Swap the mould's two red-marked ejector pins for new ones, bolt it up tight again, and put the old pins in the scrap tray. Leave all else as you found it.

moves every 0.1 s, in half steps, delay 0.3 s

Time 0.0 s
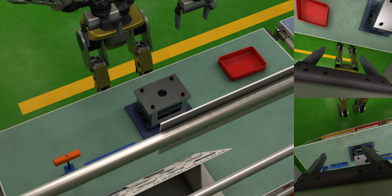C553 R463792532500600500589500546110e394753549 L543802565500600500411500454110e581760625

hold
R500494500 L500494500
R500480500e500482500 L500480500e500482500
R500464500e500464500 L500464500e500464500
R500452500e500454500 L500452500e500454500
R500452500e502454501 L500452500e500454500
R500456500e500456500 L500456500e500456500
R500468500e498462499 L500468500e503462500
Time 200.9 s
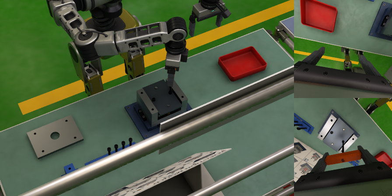C553 R523810507500600500516500599089e454773507 L557814568500600500411500454110e583763635

R499484502500542500500e499480504
R499494502500566500500e492474504
R500500500498592499500
R500500500498610499500
R500500500498618499500
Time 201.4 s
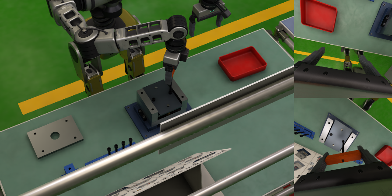C553 R523807507499600500538501592089e454771508 L557814568500600500411500454110e583763635

R499500502500620500500
R499500502501620498500
R500498500498620499500e495486503
R500498500498620499500
R502498501500620500500
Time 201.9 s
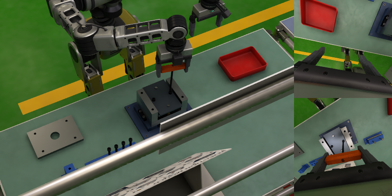C553 R523808508499600500599501516089e453768508 L557814568500600500411500454110e583763635

R502500501500622500500
R502500501498622499500
R500500500498620499500
R500500500500620500500
R500500500500620500500e498482506
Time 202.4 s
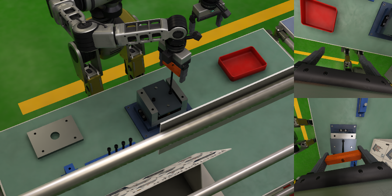C553 R523807508499600500558500419089e453765509 L557814568500600500411500454110e583763635

R502500501498620499500
R500498500498622499500
R501498498500622500500
R501498498500620500500
R500500500500620500500
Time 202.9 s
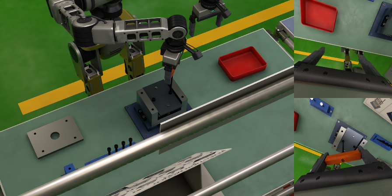C553 R523808508500600500454500411089e452761510 L557814568500600500411500454110e583763635

R500500500500620500500
R498500499500620500500
R498500499499622502500
R500500500499616502500
R500502500500580500500
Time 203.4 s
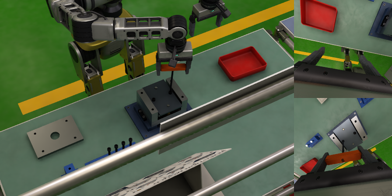C553 R524808508500600500400500502089e452758511 L557814568500600500411500454110e583763635

R500504500500542500500
R498508499500516500500
R500510500
R500508500
hold
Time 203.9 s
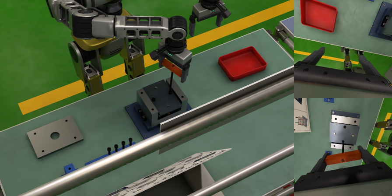C553 R523808507499600500427499568089e452756513 L557814568500600500411500454110e583763635

hold
hold
R500500500499480502500
R500500500499452502500e502500501
R500500500500422500500
R498500499502398501500
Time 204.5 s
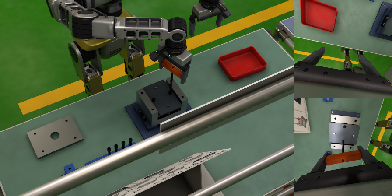C553 R524810507500600500427500568089e452756512 L557814568500600500411500454110e583763635

R500500500502386501500
R499500502500384500500
R499500502500384500500
R498500499500384500500
R498500499500384503500
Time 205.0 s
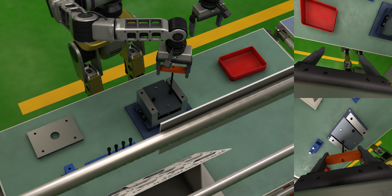C553 R524810508500600500400500501089e452759511 L557814568500600500411500454110e583763635

R500500500499386502500
R500500500500386500500
R498500499500384500500
R498500499502384501500e501506498
R498500499499384502500
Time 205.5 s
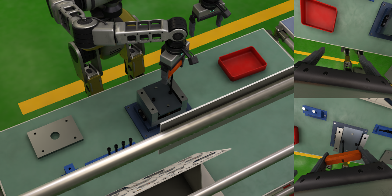C553 R524810508500600500450500413089e452763510 L557814568500600500411500454110e583763635

R498500499500384500500
R498500499500384500500
R498500499500384500500
R500500500499384502500
R500500500499384502500
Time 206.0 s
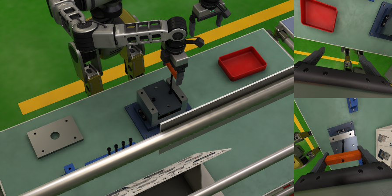C553 R523810508500600500551500414089e452765509 L557814568500600500411500454110e583763635

R498500499502384501500
R500500497502384501500
R500500500502384501500
R500500500499384502500
R500500500500384500500
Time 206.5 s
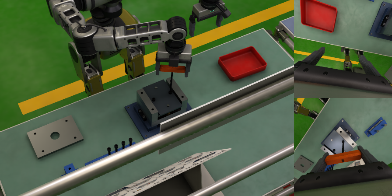C553 R523809508500600500600500503089e452768508 L557814568500600500411500454110e583763635

R500500500502384501500
R500500500502392501500e502498501
R500500500500432503500
R500500500500474500500
hold
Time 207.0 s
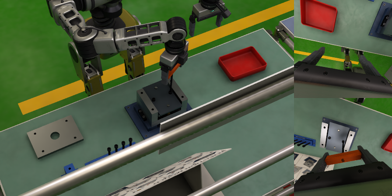C553 R523809507500600500546500589089e453771508 L557814568500600500411500454110e583763635

hold
R500492500500508500500
R500484500499520502500
R500484500500542500500
R499494502500566500500
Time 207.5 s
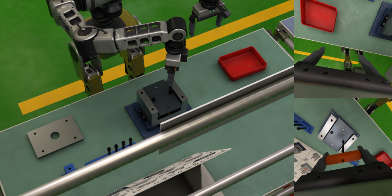C553 R523809507500600500516500599089e453770508 L557814568500600500411500454110e583763635

R500500500500592500500
R500500500498610499500
R499500502498618499500
R499498502500620500500
R500498500500620500500
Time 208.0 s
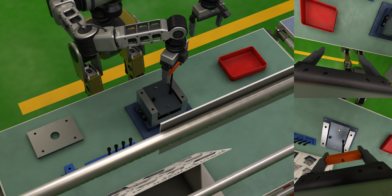C553 R523807507499600500560501580089e453768508 L557814568500600500411500454110e583763635

R502500501498620499500
R502500501498620499500
R500500500498620499500
R500500500500622500500e496484505
R500500500500622500500
